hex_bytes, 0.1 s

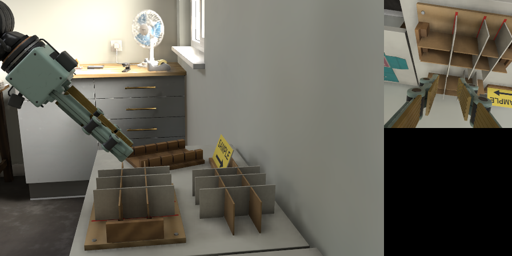R -151 254 819, 67 73 9, -13 0 99, 40. Base. Camera 433, 0 26 97, 100 1 0

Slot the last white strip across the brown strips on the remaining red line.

done
